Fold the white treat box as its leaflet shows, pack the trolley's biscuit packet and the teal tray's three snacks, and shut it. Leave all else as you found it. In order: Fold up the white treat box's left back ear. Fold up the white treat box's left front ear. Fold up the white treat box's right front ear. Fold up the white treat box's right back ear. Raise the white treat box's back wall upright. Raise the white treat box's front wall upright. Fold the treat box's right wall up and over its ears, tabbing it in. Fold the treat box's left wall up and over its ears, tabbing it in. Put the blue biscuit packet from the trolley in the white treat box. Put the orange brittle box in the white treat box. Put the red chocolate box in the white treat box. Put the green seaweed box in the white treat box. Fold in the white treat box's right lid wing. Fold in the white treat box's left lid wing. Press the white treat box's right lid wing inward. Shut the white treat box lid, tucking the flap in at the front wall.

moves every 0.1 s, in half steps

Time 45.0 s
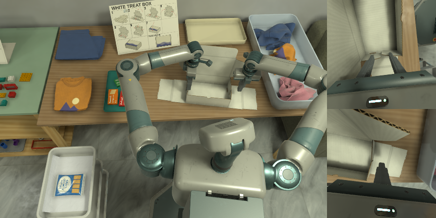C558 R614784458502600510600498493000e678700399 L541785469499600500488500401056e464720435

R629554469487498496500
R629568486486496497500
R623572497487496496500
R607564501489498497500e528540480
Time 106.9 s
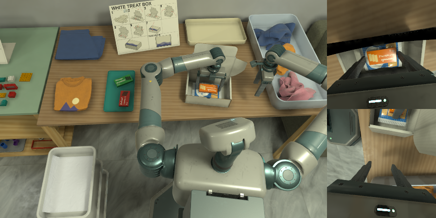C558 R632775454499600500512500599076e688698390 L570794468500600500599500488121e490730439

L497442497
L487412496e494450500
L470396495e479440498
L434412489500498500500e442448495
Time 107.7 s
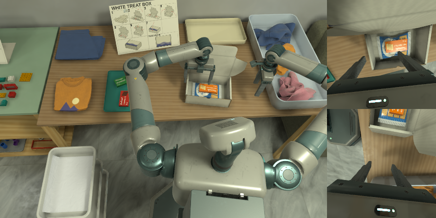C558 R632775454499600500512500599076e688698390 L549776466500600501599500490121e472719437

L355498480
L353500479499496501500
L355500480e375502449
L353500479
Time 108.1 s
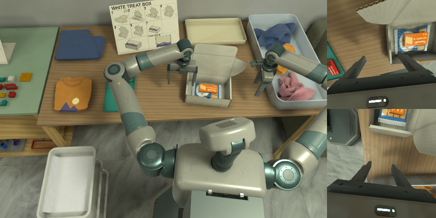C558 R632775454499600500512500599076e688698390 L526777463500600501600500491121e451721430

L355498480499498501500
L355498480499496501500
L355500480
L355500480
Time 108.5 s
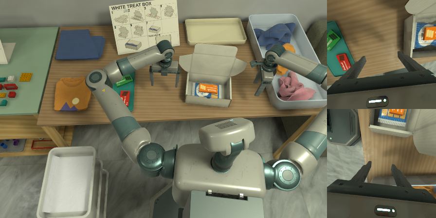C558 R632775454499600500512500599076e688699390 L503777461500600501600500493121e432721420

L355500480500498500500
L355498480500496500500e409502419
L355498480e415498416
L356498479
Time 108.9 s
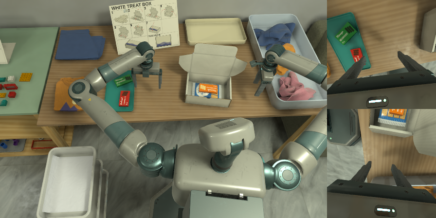C558 R632775454499600500512500599076e688698390 L480777458500600501600500495121e416722407

L357502480499496501500
L357510480
L362524482
L380550483500496500500
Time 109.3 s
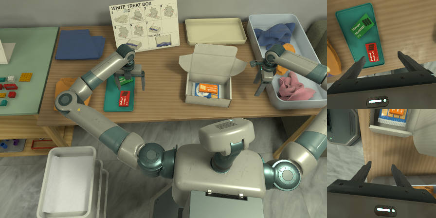C558 R632775454499600500512500599076e688699390 L458779456500600500600500496121e405723393

L403576486
L436584490501496501500
L465576493
L486550497
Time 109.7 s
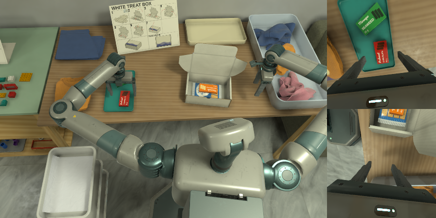C558 R632775454500600500512500599076e688699390 L448792454500600500600500498121e400728384

hold
hold
hold
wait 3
L504498499
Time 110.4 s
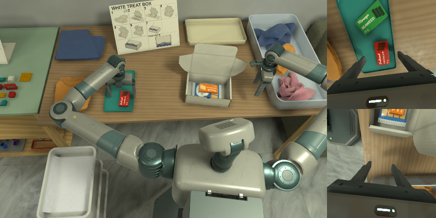C558 R632775454500600500512500599076e688699390 L447794454500600500600500498121e399729384

hold
L506496497
hold
hold
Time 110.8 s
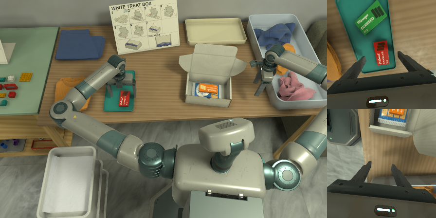C558 R632775454500600500512500599076e688699390 L448794454500600500600500498121e399729384

L501498499
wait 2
L501514499500500500460e504498507
L503530500500500500460
L503542500500500500460
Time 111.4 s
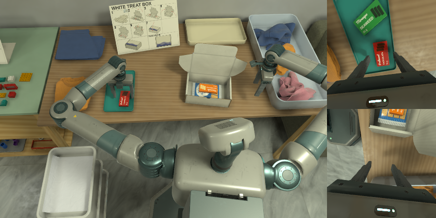C558 R632775454500600500512500599076e688698390 L448797454500600500600500498079e399728384

L501544499500500500480
L501532499
hold
hold
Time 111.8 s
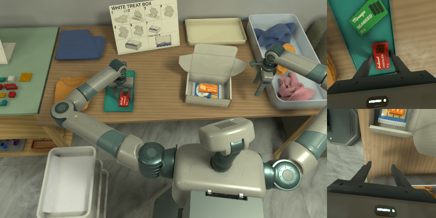C558 R632775454500600500512500599076e688698390 L448802455500600500600500498068e400730384

hold
hold
L500498497500500500482
hold
hold
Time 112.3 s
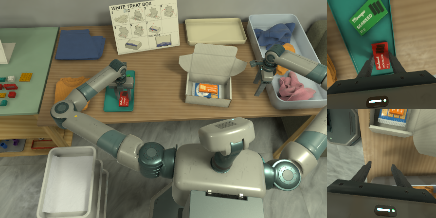C558 R632775454500600500512500599076e688698390 L448802454500600500600500498054e400730384

hold
L501494499
L501476499500500500495
L501452499
L501418499500502500500
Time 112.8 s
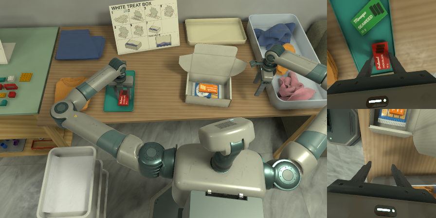C558 R632775454500600500512500599076e688698390 L448798454500600500600500498054e400729384

L507390499
L530378502
L558386505500504500500
L593416509e543472567
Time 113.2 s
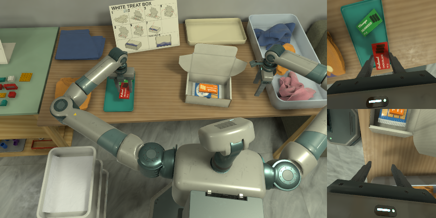C558 R632775454500600500512500599076e688698390 L453781455500600500600500496054e401725386

L619448512499504501500e556476583
L637472514499504501500
L643486514
L646494514
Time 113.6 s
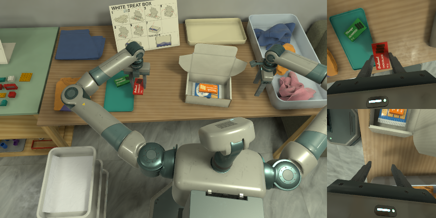C558 R632775454500600500512500599076e688698390 L474776458499600500600501495054e410722400

L646496514501502499500
L647496513501504499500
L647496513e600496587
L648496514e604492583
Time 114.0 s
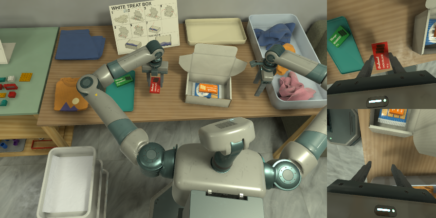C558 R632775454500600500512500599076e688698390 L496776460499600500600501493054e424722413

L647498516500502500500e608494579
L646498514e615492575
L646498514501504499500
L646498514
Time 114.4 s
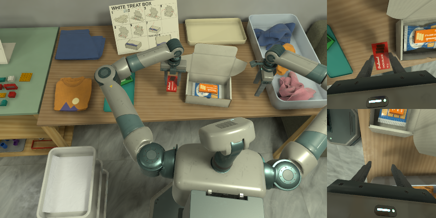C558 R632775454500600500512500599076e688698390 L519776463499600500600501492054e441720426

L646496514501504499500
L646496514
L646496514
L646498514501502499500e635492538
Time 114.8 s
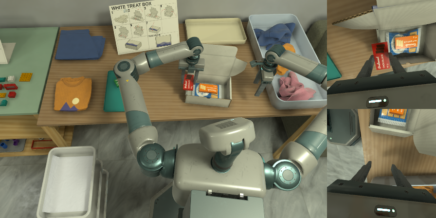C558 R632775454500600500512500599076e688698390 L542776465499600500600501491054e462720434

L644498515501504499500
L643504514
L634518514
L602552509501502499500
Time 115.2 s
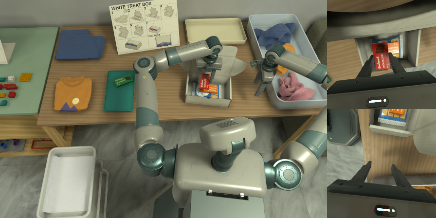C558 R632775454499600500512500599076e688698390 L565777468499600499599501489054e483719438

L565580506
L530588502
L510574499
L501546499
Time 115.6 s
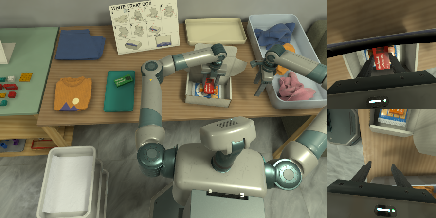C558 R632775454499600500512500599076e688698390 L571790468500600500599500488054e491726439

hold
hold
hold
hold
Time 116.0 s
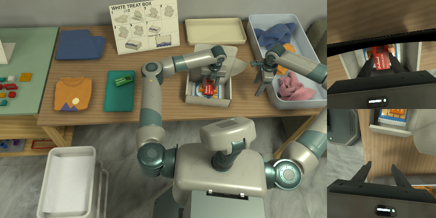C558 R632775454499600500512500599076e688698390 L571792468500600500599500488054e491728439

hold
hold
L496498499
L494498497
hold
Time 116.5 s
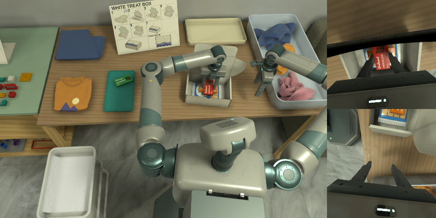C558 R632775454499600500512500599076e688698390 L570792468500600500599500488054e491728439

hold
hold
hold
L499494499500500500517
L499484499
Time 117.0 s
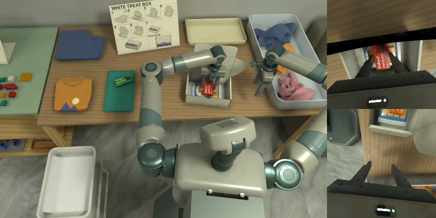C558 R632775454499600500512500599076e688698390 L570792468500600500599500488071e490728439

L499462499e504474501
L494440497
L472420494500506500500
L444412488500510500500
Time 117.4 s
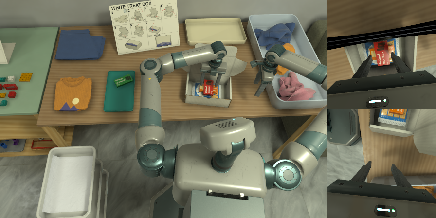C558 R632775454499600500512500599076e688698390 L569783468500600500599500487071e490723439

L407428482500518500500
L379456476500522500500
L362478476500526500500
L353490479500528500500e365502470
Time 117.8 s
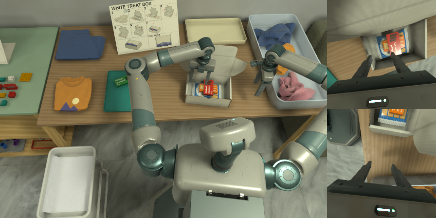C558 R632775454499600500512500599076e688698390 L551775465500600501597500476071e474720437

L350494487499528501500e370500465
L350496499499528501500
L350498510499528501500
L351498523499528501500
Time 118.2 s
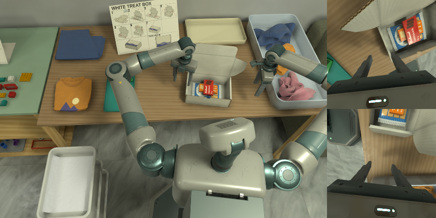C558 R632775454499600500512500599076e688698390 L527775465500600501592500461071e453720431

L353500533499528501500
L355500541499528501500
L358500544500528500500e423504455
L358500544500528500500e428502455
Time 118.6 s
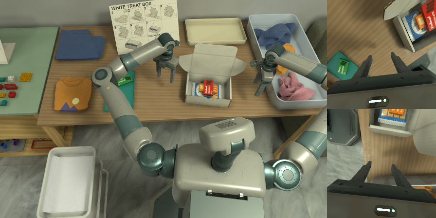C558 R632775454499600500512500599076e688698390 L505775472501600500585499447071e438721424

L357500543501528501500e434500456
L355502538501528501500e440500456
L354502537501528501500
L355500535501528501500
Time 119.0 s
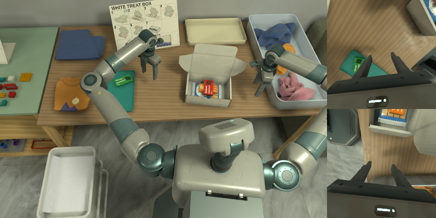C558 R632775454499600500512500599076e688699390 L482776479501600500576499435071e427721416

L354500534501528501500
L355502533501528501500
L355512533501528501500e468504473
L360524531501530501500e473508476
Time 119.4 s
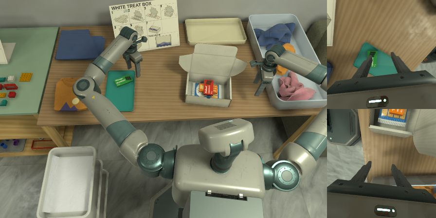C558 R632775454500600500512500599076e688699389 L460777484501600500565499424071e420722410

L378552527501532501500e480514483
L401580522501534501500
L435588514501530501500
L463582505501522501500
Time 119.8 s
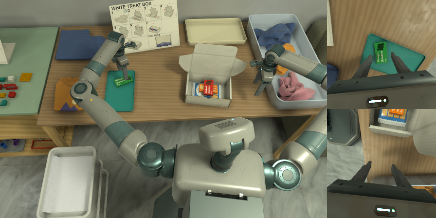C558 R632775454500600500512500599076e688698390 L445788488501600500551499414071e417725407

L484554501501514501500
hold
hold
L501500499
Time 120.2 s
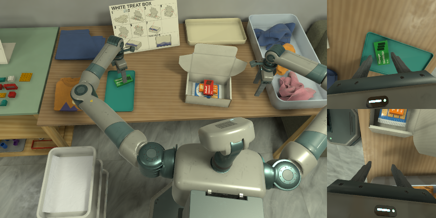C558 R632775454500600500512500599076e688698390 L443794488500600500547500412071e417728407

hold
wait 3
L504496499
L506496497
hold
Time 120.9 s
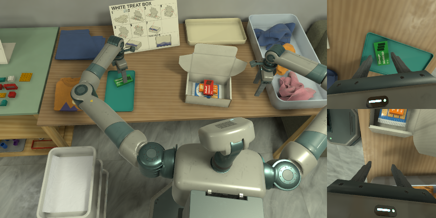C558 R632775454500600500512500599076e688698390 L444794488500600500547500412071e417728407

hold
hold
L501514496
L503530492
L503542492
